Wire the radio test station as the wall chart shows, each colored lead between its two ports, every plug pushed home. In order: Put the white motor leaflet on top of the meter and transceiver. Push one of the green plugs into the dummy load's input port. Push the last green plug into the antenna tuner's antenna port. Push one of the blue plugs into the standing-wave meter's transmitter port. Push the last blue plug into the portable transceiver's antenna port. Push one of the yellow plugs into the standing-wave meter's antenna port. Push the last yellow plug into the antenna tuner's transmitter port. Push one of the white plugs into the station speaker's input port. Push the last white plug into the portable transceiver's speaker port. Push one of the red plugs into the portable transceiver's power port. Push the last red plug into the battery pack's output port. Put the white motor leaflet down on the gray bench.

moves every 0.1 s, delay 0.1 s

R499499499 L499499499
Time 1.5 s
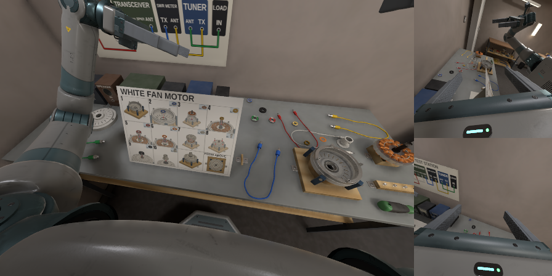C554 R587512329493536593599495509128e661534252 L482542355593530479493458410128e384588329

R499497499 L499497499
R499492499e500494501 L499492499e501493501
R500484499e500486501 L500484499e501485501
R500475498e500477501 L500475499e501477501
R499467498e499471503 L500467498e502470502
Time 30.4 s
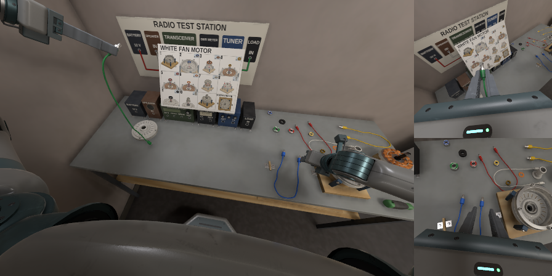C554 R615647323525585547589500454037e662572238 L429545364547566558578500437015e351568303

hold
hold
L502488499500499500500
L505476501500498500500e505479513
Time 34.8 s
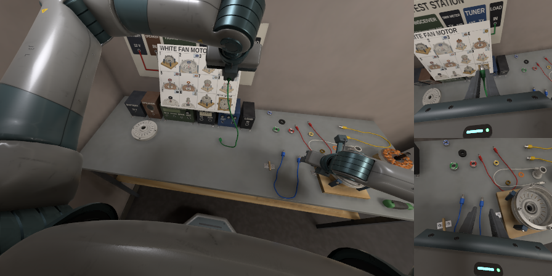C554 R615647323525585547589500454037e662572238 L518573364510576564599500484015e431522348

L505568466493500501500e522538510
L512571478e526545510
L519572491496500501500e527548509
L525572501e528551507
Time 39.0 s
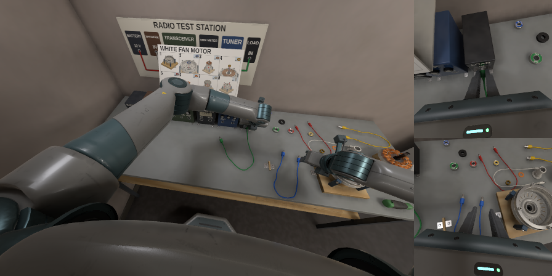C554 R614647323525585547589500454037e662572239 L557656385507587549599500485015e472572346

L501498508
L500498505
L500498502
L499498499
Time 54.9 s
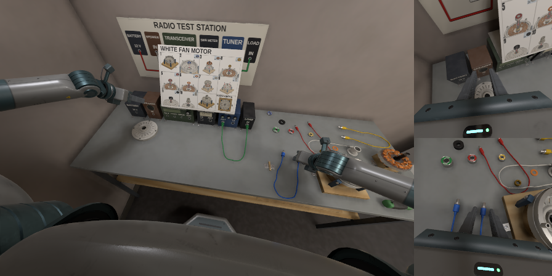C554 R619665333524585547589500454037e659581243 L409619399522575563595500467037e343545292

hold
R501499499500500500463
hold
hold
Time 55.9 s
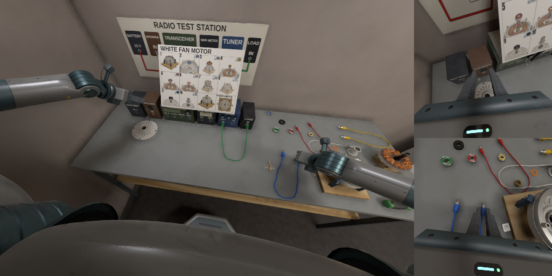C554 R619662333524584548589500454015e659580243 L409619399522575563595500467037e343545292

R497439508506499497500
R496429514506498497500e505479505
R496426519506497497500e504478509
R495424524506496497500e503479513
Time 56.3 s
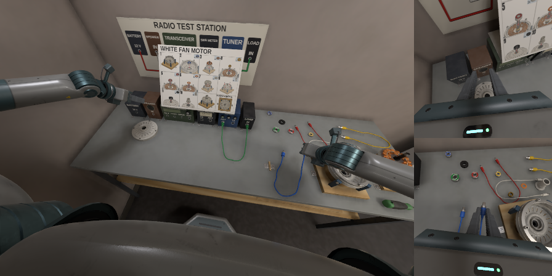C554 R618643337526581553590501456015e661574243 L409618399522575563595500467037e343545292

R495424525506496497500e500481517
R494423526506496497500e500481519
R493423525506496497500
R492422524506496497500
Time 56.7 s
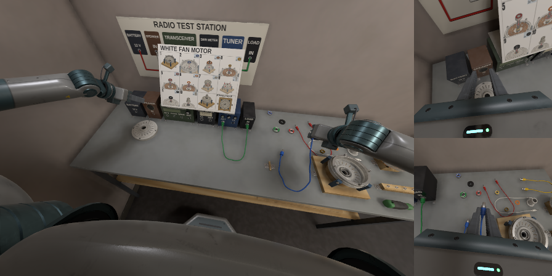C554 R616619345526576559591500459015e661568248 L409618399521575563595500467037e343545292

R491422522505496498500
R491422520506496498500
R489422518506496498500
R488421516506496498500e493478529
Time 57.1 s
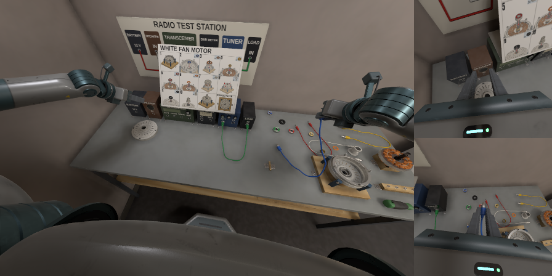C554 R613595352525572564593500463015e661562255 L409618399521575563595500467037e343545292

R487421515506496498500e492475530
R486421513506496498500e492472529
R486421512506496498500
R488424511505496498500
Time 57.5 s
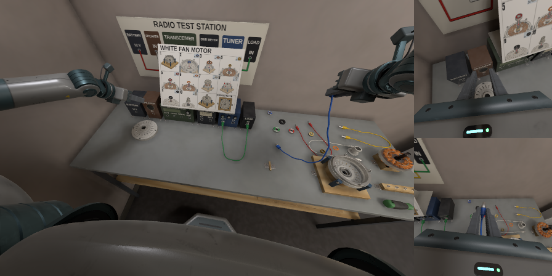C554 R609571357524568569595500467015e658554263 L409618399521575563595500467037e343545292

R490427510504496498500
R494434508503497499500
R496443506502497499500
R498461503
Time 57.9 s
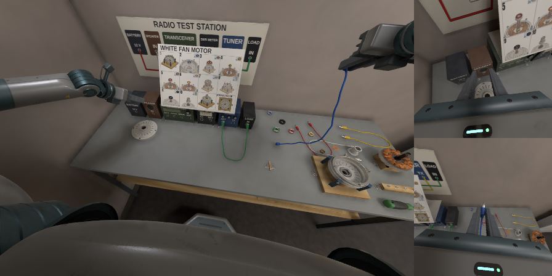C554 R607551360522565573596500471015e655546271 L409618399521575563595500467037e343545292

R500477501501499500500
hold
hold
hold
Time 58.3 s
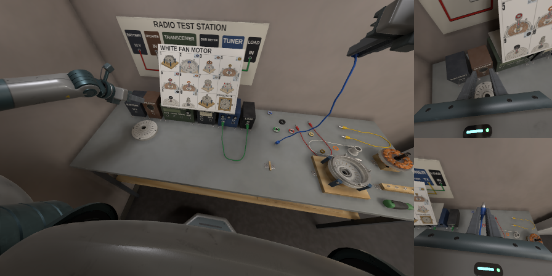C554 R607545361521565573596500472015e655544272 L409618399522575563595500467037e343545292

hold
hold
hold
R500498499
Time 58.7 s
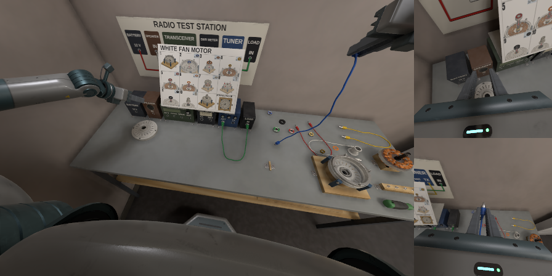C554 R607545361521565573596500472015e655544272 L409618399522575563595500467037e343545292

R497488499
R494476500
R489464501500499500500e489477517
R484457503e488464515
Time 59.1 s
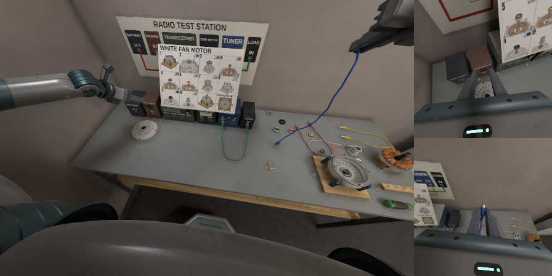C554 R605540361521565573596500472015e653541275 L409618399521575563595500467037e343545292

R478453504e486453513
R474452505500499500500e483446511
R469455506e480448513
R465461507501498500500e478452513
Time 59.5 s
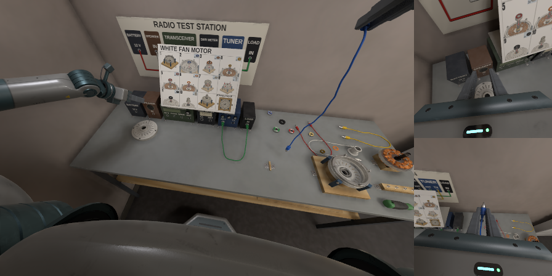C554 R598526363520565573596500473015e648526279 L409618399521575563595500467037e343545292

R460471509e475458517
R455480510501498500500e473465521
R450489512e470466522
R446494513500498500500e467469525
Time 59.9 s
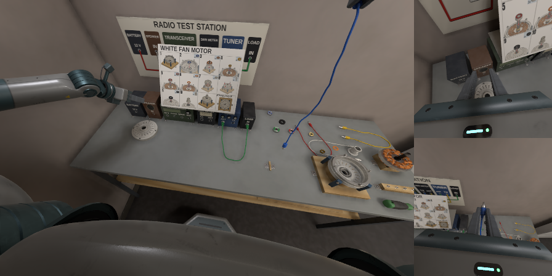C554 R585519367519564574597500475015e640514285 L409618399521575563595500467037e343545292

R441497514e462472530
R436498514e456477536
R433499515500498501500e452479537
R432499516e450473530
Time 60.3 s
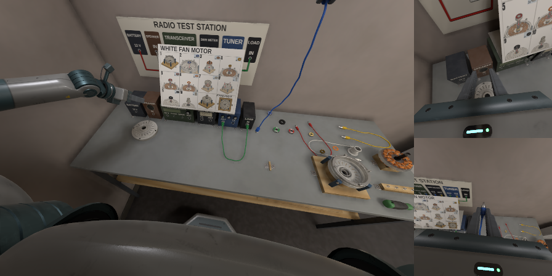C554 R566519371519565574597500476015e628505294 L409618399521575563595500467037e343545292

R432499516e448473527
R433499516501498500500e446476527
R433499515
R433499516501498500500
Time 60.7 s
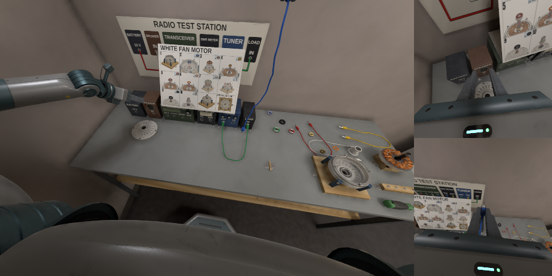C554 R545518377517565574597500477015e612497303 L409618399522575563595500467037e343545292

R432499516
R432499516
R432499516500498500500
R432499515
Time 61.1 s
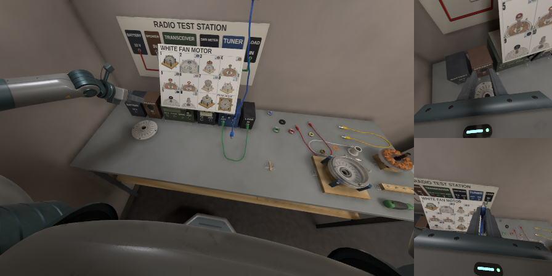C554 R524518382517565574598500478015e593494311 L409618398521575563595500467037e343545292

R433499516501498501500
R433499516501498501500
R436499515
R439499514501498500500
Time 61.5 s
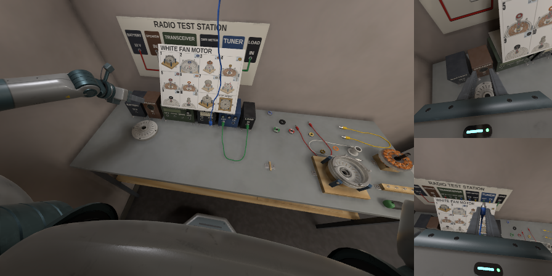C554 R503518388515565574598500480015e574493316 L409618398521575563595500467037e344545292

R444499513501498500500
R448499512
R453502510
R458506509501498500500
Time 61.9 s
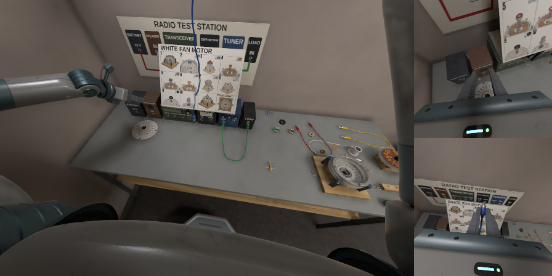C554 R486519392514565575598500481015e557494318 L410618398522575563595500467037e344545292

R463515508
R467524507
R472535506500498501500
R477543504
